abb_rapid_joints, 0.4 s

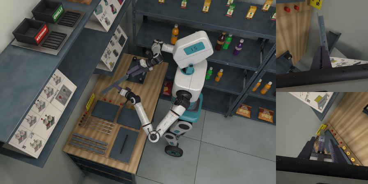R joints 92 4 -62 109 -132 103 147, 483 93 353, 73 30 -62, -50 -39 -78, 50. L joints 37 54 -35 120 -137 41 151, 596 162 233, 82 -48 -30, 50 38 78, 3. Torso joints 392. Base. Camera 97 1101 1727, 17 -52 -83, -95 -30 -1
T_ROB_R: MoveAbsJ [92.2,3.9,-61.8,108.6,-131.5,102.6,146.7], vmax, fine, tool0;
T_ROB_R: g_MoveTo 50.0;
T_ROB_L: MoveAbsJ [37.2,53.8,-34.9,120.0,-137.4,41.2,151.2], vmax, fine, tool0;
T_ROB_L: g_MoveTo 2.9;
Set_torso [391.8];
Set_base [0.0,0.0,0.0];

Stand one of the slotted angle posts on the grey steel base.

T_ROB_R: MoveAbsJ [90.2,3.2,-64.7,104.5,-134.9,98.2,145.3], vmax, fine, tool0;
T_ROB_L: MoveAbsJ [37.0,53.9,-34.8,120.2,-137.7,41.0,151.4], vmax, fine, tool0;
T_ROB_L: g_MoveTo 0.0;
